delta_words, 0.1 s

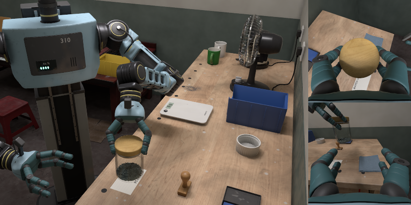R -267 588 633, 95 8 -31, -31 2 -95, 99, tips 19 -58 131, 19 57 131, -19 57 131, -19 -57 131. L -66 516 656, -1 73 -68, -100 0 1, 65, tips 19 40 130, 19 -41 131, -19 -43 131, -19 42 131. Camera 1527, 0 49 87, 100 -1 0

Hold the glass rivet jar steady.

R down 13 away 1 tipnear 2 ccw 4 tipright 6 open 1t500500500i500500500m500500500r500500500 L left 49 down 9 near 12 cw 6 tipleft 1 close 15t500463489i500556477m500557476r500444477
